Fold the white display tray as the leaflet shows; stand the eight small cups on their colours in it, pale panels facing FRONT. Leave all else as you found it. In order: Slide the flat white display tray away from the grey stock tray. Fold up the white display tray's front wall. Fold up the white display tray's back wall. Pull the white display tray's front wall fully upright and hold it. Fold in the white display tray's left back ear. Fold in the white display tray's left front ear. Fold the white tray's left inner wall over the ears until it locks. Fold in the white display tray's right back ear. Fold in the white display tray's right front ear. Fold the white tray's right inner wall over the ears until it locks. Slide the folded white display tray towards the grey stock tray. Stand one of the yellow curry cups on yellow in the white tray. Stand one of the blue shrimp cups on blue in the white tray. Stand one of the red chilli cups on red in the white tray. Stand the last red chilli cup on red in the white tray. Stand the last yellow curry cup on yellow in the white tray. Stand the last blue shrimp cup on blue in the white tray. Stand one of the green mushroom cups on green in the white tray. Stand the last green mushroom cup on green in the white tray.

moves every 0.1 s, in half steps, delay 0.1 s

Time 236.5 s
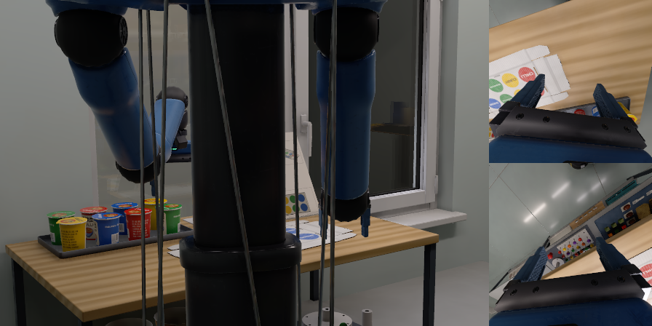C510 R560618671500600500401500487094e549577594 L455592681500600500401500487094e445558606

hold
B501498501
B502493503
B505486507
B508478510
B510471513
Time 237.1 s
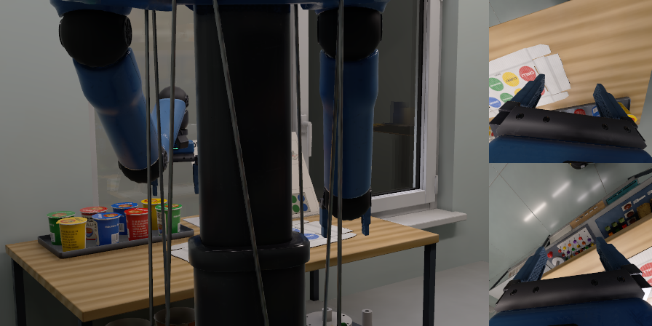C510 R562618675500600500401500485094e553577597 L456592683500600500401500485094e449558608

B512465516
B515460519
B517455521
B519449524
B520445526
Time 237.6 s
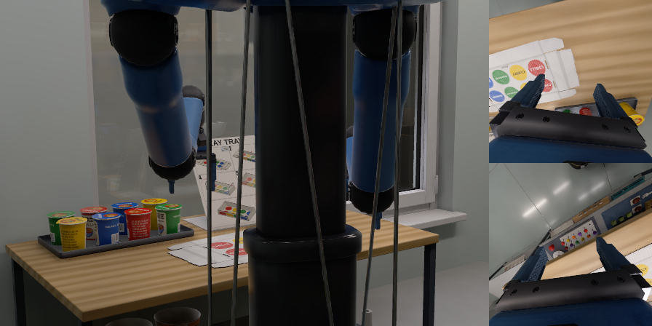C510 R573618691500600500403500478094e570577614 L467592692500600500403500478094e465558616

B522441528
B523439529
B524436530
B524435531
B525434531
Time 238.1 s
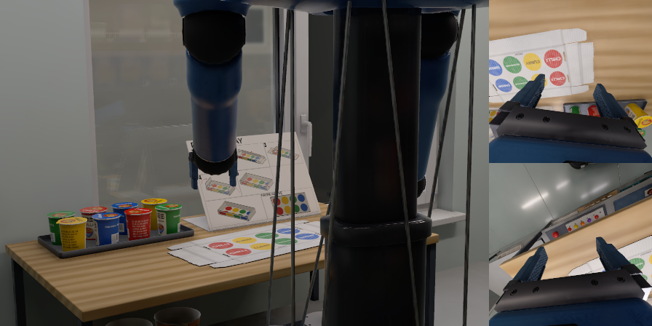C510 R586618718500600500406500467094e591577640 L481592706500600500406500467094e487558630

B525434531
R500500500 B524435531
B523437530
B523439528
B522442527
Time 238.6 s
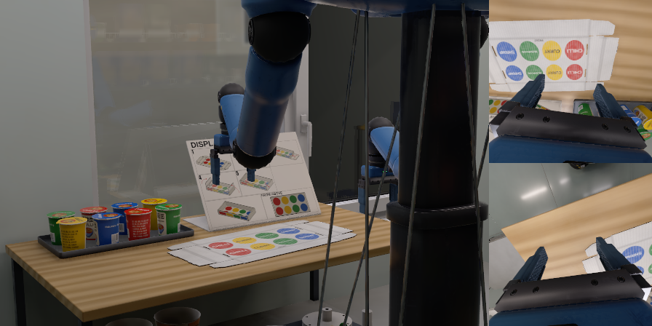C510 R597618746500600500410500456094e611577669 L493592723500600500410500456094e508558648

B520446526
B518451524
B516455521
B514461518
L499498496 B512467515
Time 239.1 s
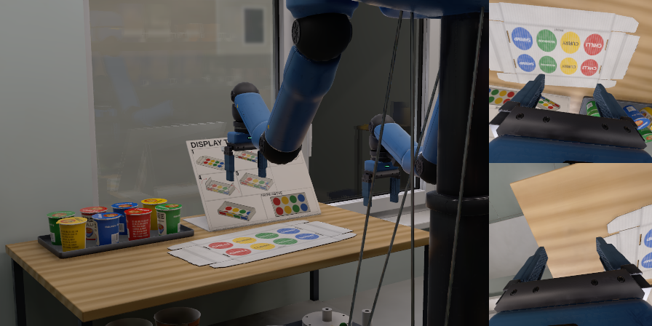C510 R602618768500600500414500448094e623577693 L501592736500600500414500448094e522558662

B509474512
B507480510
B505487506
B502494503
hold
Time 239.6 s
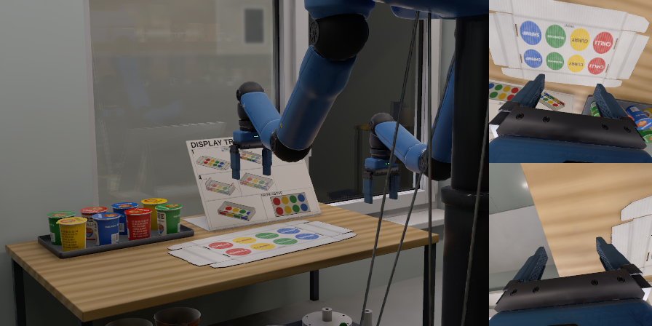C510 R603618776500600500416500446094e626577701 L504592741500600500416500446094e527558668

hold
hold
hold
hold
hold
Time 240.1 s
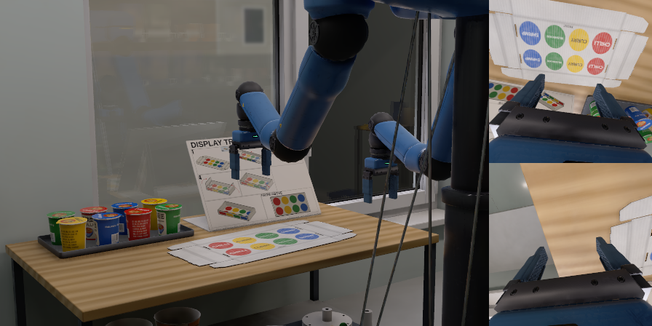C510 R603618776500600500416500446094e626577701 L503592740500600500416500446094e527558668

R500492500e500492500 L500492500e500492500
R500480498e500482500 L500480498e500482500
R500472498e500474500 L500474498e500474500
R500478498e500478500 L500480498e500480500
hold
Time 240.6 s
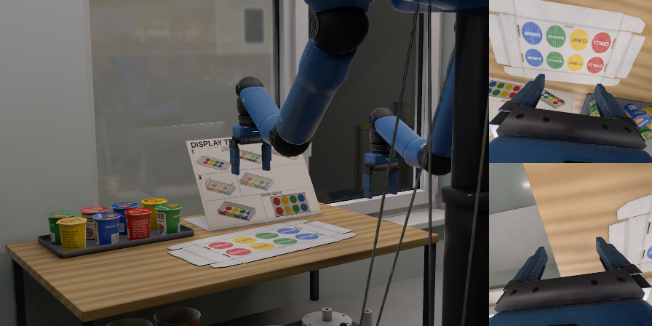C510 R603613776500600500416500446094e626573701 L503587740500600500416500446094e527554668

hold
hold
L500498500
hold
R495500495502494500460 L498508490504500501460
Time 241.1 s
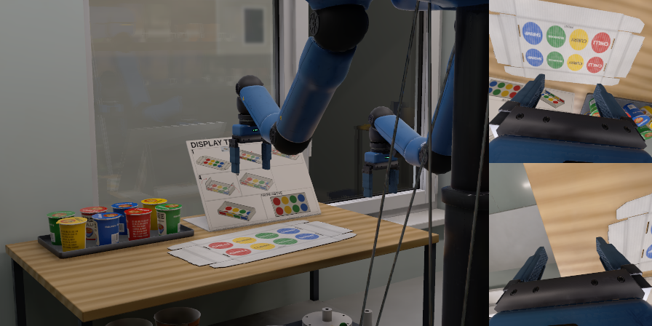C510 R603614776500600500416500446094e626573701 L503587740500600500416500446094e527554668

R478504487502482501460 L490536467517502502460
R462508480505470503460 L483562446527504502460
R456508478507466504500 L479568439531504503500
R457508475507466504460 L479566437531504503500
R460508477505466503460 L481568439530504503460
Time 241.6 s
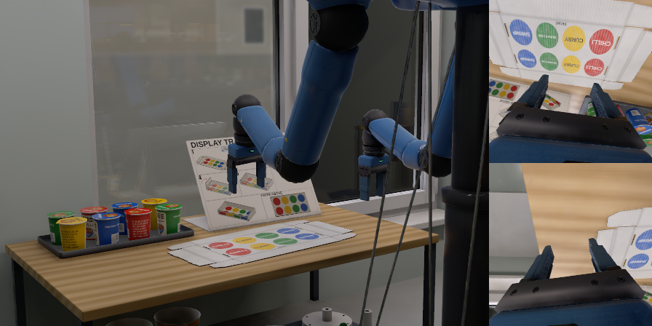C510 R594616771497600505433501426054e625575696 L499602727499597523414511450067e530571644

R458510479505466503460 L482568441530504503460
R458510479505466503461 L482566443530504503460
R458508479505466503500 L482566443530502503462
R458508477507466504500 L480566441531502503500
R458510477507466504500 L484554448528504504500
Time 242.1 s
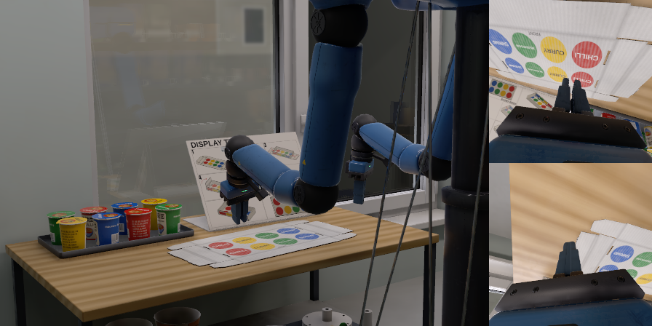C510 R582618765492599508461505408000e623576691 L493621711498586550412522457000e540580616

R458508477505466503500 L491528471
R458508479505466503500 L498508492502500501500
R458510479505466505500 L500500502
R458510479505468505500
R458510477505466503500
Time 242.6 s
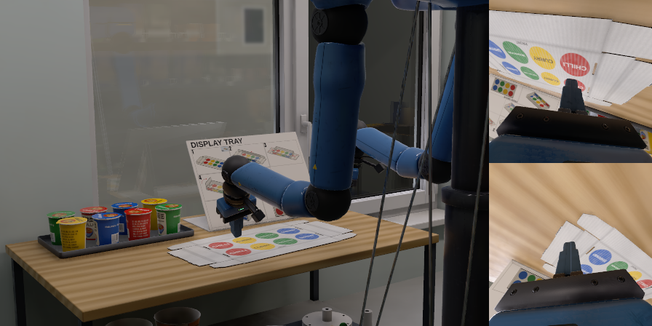C510 R570621759486599510492509401000e622577688 L492625707497583555412524460000e543581611

R457508475507466503500
R457508475507466504500
R458508477505466505500
R460508477505466503500
R458508477505466503500
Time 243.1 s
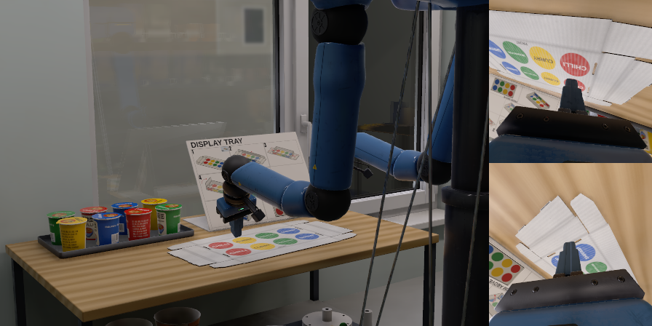C510 R558624753480598510524515404000e620577686 L492625707497583555412524460000e543581611

R458510477505466505500
R458508477505468505500
R459508475507466503500
R464506480505472503500
R481504490502486501500
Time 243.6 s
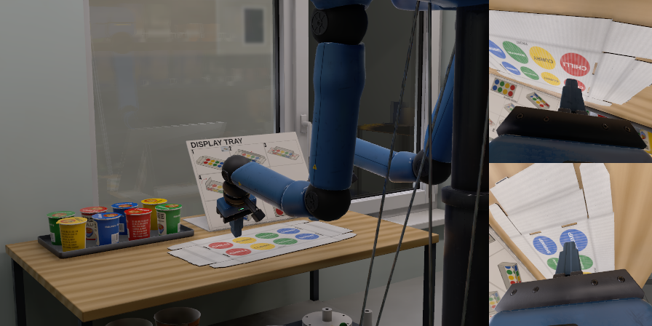C510 R547626747475596508551520417000e617576685 L492625707497583555412524460000e543581612

hold
hold
hold
hold
R499520496 L498520499
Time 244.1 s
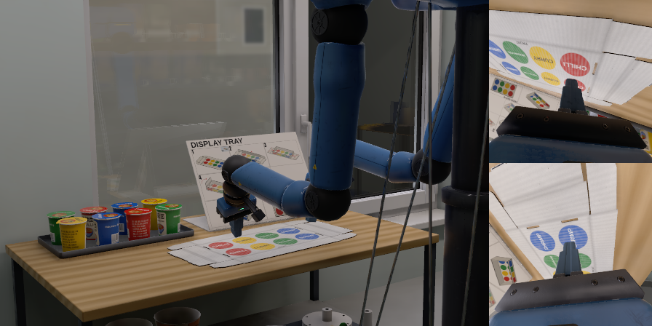C510 R546626747474596508553521418000e617576685 L492625707497583555412524460000e543581612

R497540497 L496542499
R497544497 L496546501
R498538499 L498538500
R500532498 L500532498
R500522500 L500524498
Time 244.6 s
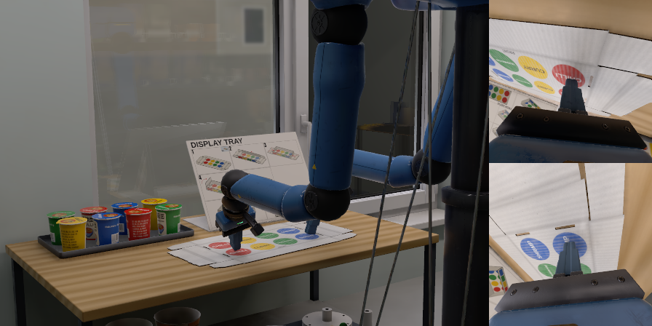C510 R545637746474596508552521417000e617576685 L492635707497583555412524460000e542581612

R500512500 L500512500
hold
hold
R509510488 L507510488500500500500
R516510474 L515510476502500501500
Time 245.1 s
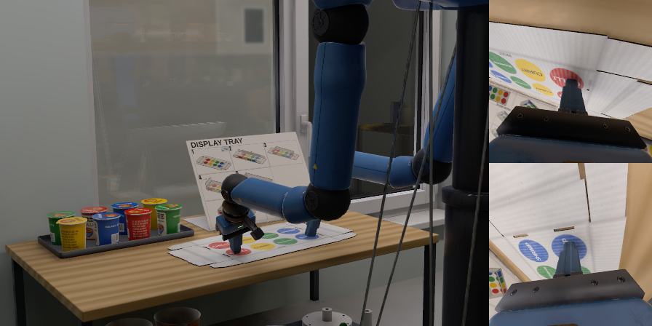C510 R546637746474596509552522418000e618577684 L492636707496582557411524460000e543581611

R528512454496500499500 L524510462502500501500
R536512442 L532510451502500501500
R542512433495500497500 L536510442503500503500
R545512428 L539510437505502503500
R546512425495500497500 L540510435505502503500
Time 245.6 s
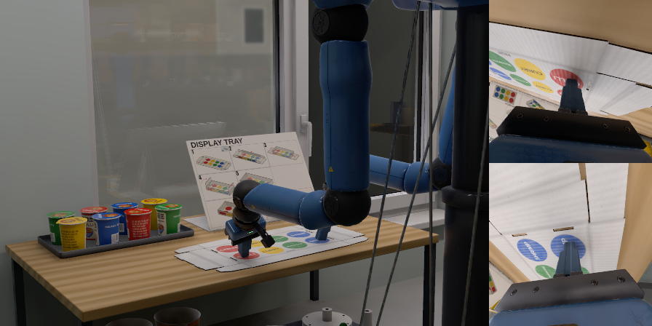C510 R554637731474596508552521417000e628580673 L499636694493579561410523462000e554581597

R547512427 L539510437505500503500
R542512435495500497500 L536510444503500503500
R536512444 L530510454502500501500
R523510466495498497500 L518510471
L507510488
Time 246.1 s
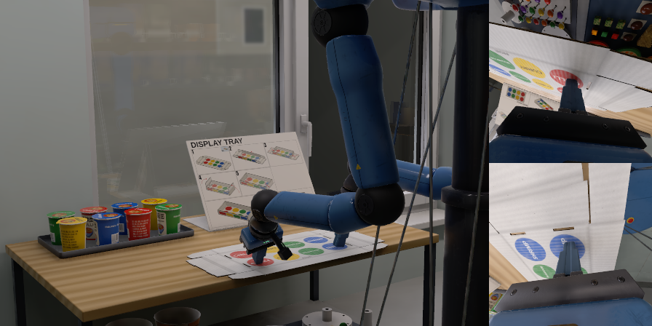C510 R563637716475597506553519417000e640581662 L507636681491575566410522463000e566577586

hold
hold
R480484509494500499500 L533484500503506495500
R454460523490500502500 L566460499510512491500
R426464536487500505500 L583456493516514490500
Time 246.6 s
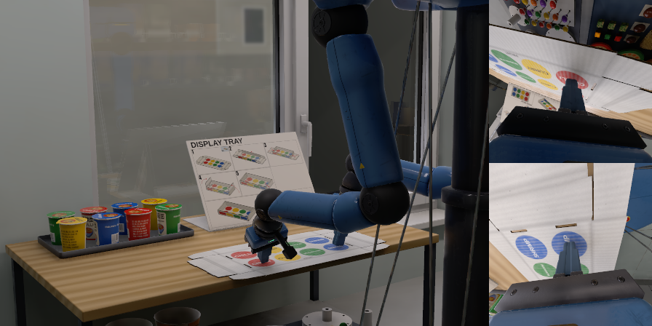C510 R558633718474597502553516417000e635581666 L513632681496573569409526467000e568576582

R413486541483500506500 L590472481518516490500
R405494543481498507500 L594490472516516490500
R405496543481498507500 L595502465516516490500
R405496543481498508500 L592512464516516490500
R409500542483500508500 L585522470514514490500
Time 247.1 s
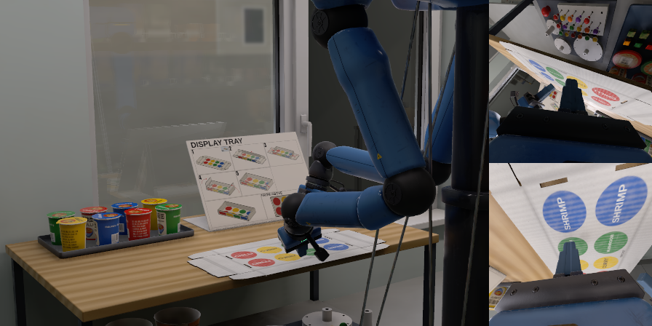C510 R536631729470594487553505416000e617577682 L536629674511562577409537483000e576569570

R428514533487500507500 L562550485
R450530524491500504500 L535576502
R474536512 L513574520502502500500
R493532504 L497556531
R500520500500500502500 L486528538
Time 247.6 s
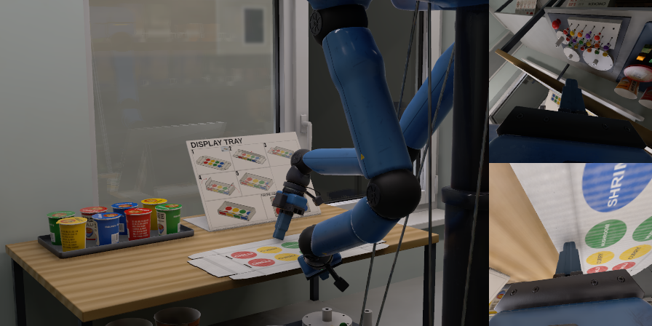C510 R521636736466591478554500416000e600566697 L547646675517557580409541491000e565570566

L481504541
L485478530
L491456514
L495446505
L494442508
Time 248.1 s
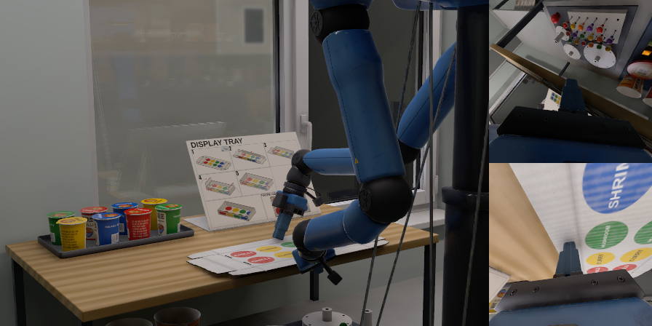C510 R521636736465591478554500416000e600566698 L545638680517558580409541490000e565571568

L491436514
L488430519
L484428526
L481428531
L476428538
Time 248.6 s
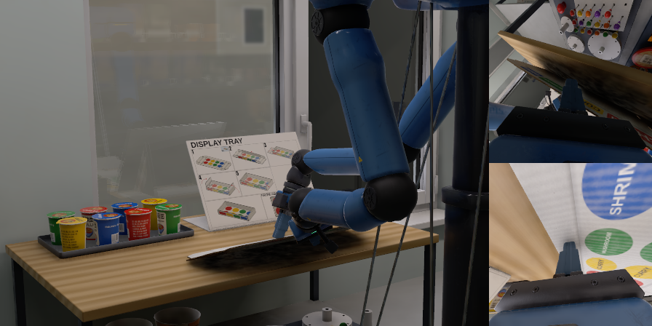C510 R521636736465591478554501416000e600566698 L542619685517558580409540490000e566571568

L473432543
L470438546
L468442549
L468448549
L475460541
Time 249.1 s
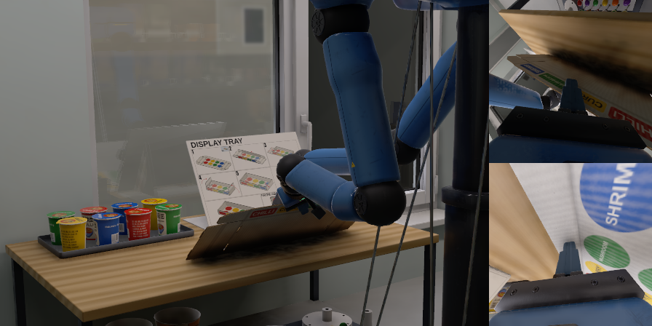C510 R521636736465591478554501416000e600566698 L535603695517558580409540490000e561576578

L494498510
L515534478
L526554463
L524558463
L523562466
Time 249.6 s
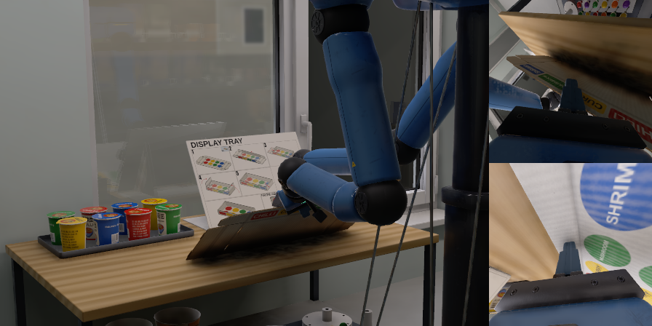C510 R521636736465591478554500416000e600566698 L538609691517558580409541491000e563574575

R503518497 L519564469
R505500495 L518572471
R508482490 L517580475
R510464483 L514582480
R516456474 L510582481
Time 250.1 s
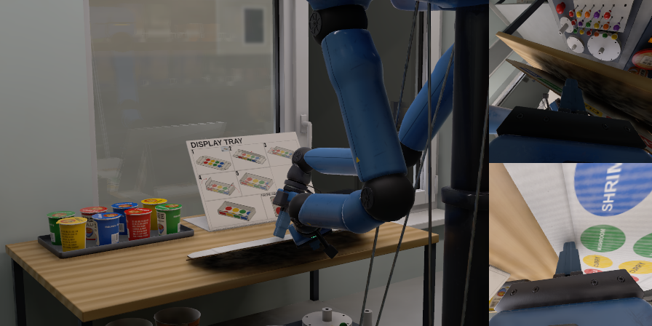C510 R522634735465591478554500416000e602568696 L543629683518558580409541491000e565571567

R515466459496500507500 L507582486
R508478447491500514500 L506576490
R504492437485498522500 L503548495
R499502436483500525500
R499504459488500517500
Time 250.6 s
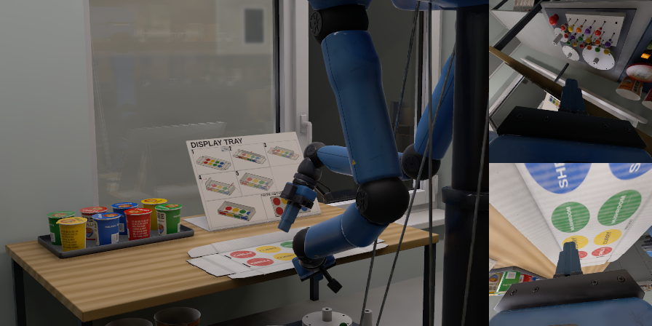C510 R524627720452583470553500415000e613575685 L545646681517558580409541491000e563573571

hold
hold
hold
R504502493500500500540
R511504485500500500540
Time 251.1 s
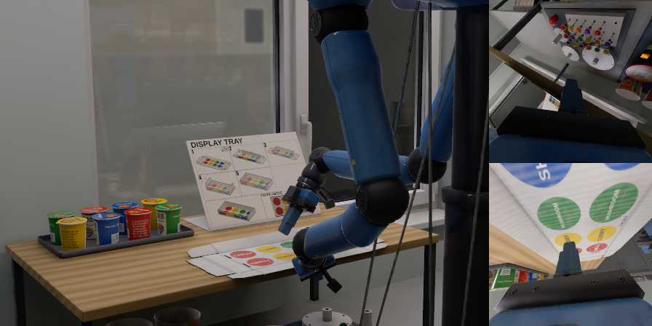C510 R524628718450581468554500416000e614576684 L545646681517558580409541490000e563573570

R514506482500500500540
R512506483500500500540
R510510483500502500540
R510516483500502500531
R509528486
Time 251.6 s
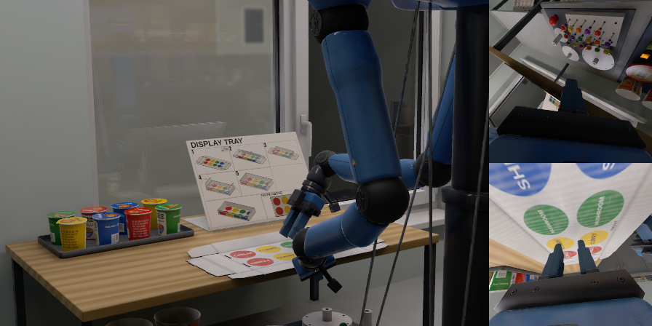C510 R528630713450581469553500415044e619578680 L545646680517558580409541490000e563573570

R506534490
R503536495
R502532500
R502522500
hold
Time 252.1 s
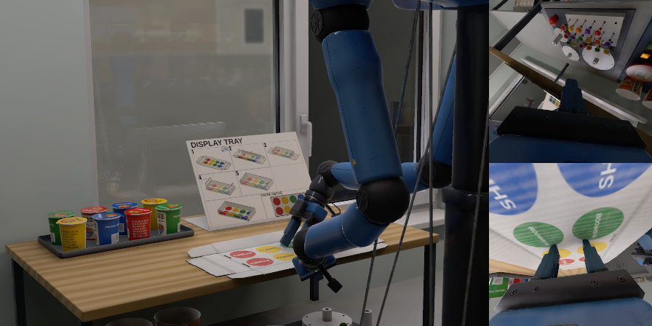C510 R528636712449580469553501415046e619578680 L545646680517558580409541491000e563573571

hold
L494484510498500499500
L491468512495500497500
L492464510490500494500
L491462512488500491500
